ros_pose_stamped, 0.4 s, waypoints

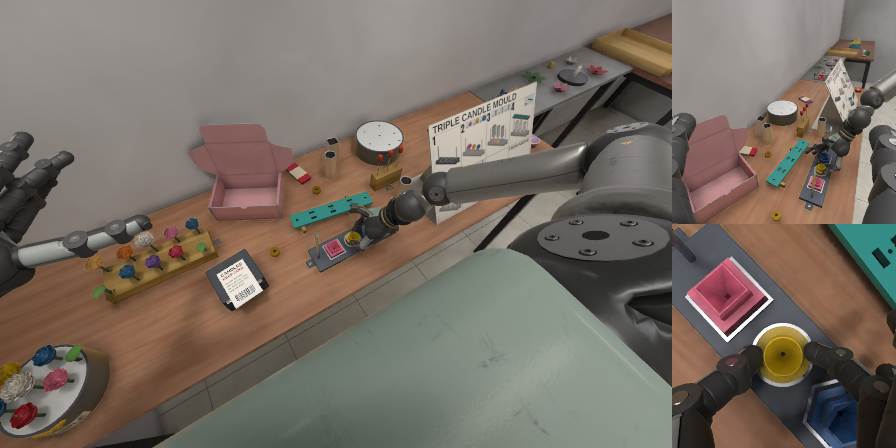R 458 -299 823, 39 37 -84, 77 -64 8, 28, tips 0 -24 144, 23 80 144, 0 22 147, -23 80 144. L 432 106 1292, 42 -91 -8, -91 -41 -9, 126, tips 0 76 145, 23 -101 130, 0 -74 147, -23 -101 130. Base. Head -30 56. Camera 114 -35 1534, 48 -28 -83, -50 -87 0
right_pose: {position: {x: 0.4582, y: -0.2991, z: 0.8235}, orientation: {x: -0.864, y: -0.417, z: -0.269, w: 0.086}}
right_gripper: {position: 0.0285}
right_thumb: {thumb_x: 0.0000, thumb_y: -0.0239, thumb_z: 0.1445}
right_index: {index_x: 0.0230, index_y: 0.0796, index_z: 0.1443}
right_middle: {middle_x: 0.0000, middle_y: 0.0223, middle_z: 0.1470}
right_ring: {ring_x: -0.0230, ring_y: 0.0796, ring_z: 0.1443}
left_pose: {position: {x: 0.4318, y: 0.1060, z: 1.2915}, orientation: {x: 0.600, y: -0.423, z: 0.588, w: 0.340}}
left_gripper: {position: 0.1261}
left_thumb: {thumb_x: 0.0000, thumb_y: 0.0755, thumb_z: 0.1450}
left_index: {index_x: 0.0230, index_y: -0.1013, index_z: 0.1304}
left_middle: {middle_x: 0.0000, middle_y: -0.0741, middle_z: 0.1465}
left_ring: {ring_x: -0.0230, ring_y: -0.1013, ring_z: 0.1304}
base: {forward: 0.0000, left: 0.0000, turn_left: 0.000}
head: {pan: -0.520, tilt: 0.984}

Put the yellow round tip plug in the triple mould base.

right_pose: {position: {x: 0.4587, y: -0.2993, z: 0.8219}, orientation: {x: -0.864, y: -0.417, z: -0.268, w: 0.085}}
right_gripper: {position: 0.0321}
right_thumb: {thumb_x: 0.0000, thumb_y: -0.0258, thumb_z: 0.1444}
right_index: {index_x: 0.0230, index_y: 0.0798, index_z: 0.1443}
right_middle: {middle_x: 0.0000, middle_y: 0.0245, middle_z: 0.1470}
right_ring: {ring_x: -0.0230, ring_y: 0.0798, ring_z: 0.1443}
left_pose: {position: {x: 0.4323, y: 0.1059, z: 1.2914}, orientation: {x: 0.599, y: -0.424, z: 0.588, w: 0.340}}
left_thumb: {thumb_x: 0.0000, thumb_y: 0.0758, thumb_z: 0.1449}
left_index: {index_x: 0.0230, index_y: -0.1030, index_z: 0.1287}
left_ring: {ring_x: -0.0230, ring_y: -0.1030, ring_z: 0.1287}
base: {forward: 0.0001, left: -0.0001, turn_left: 0.000}
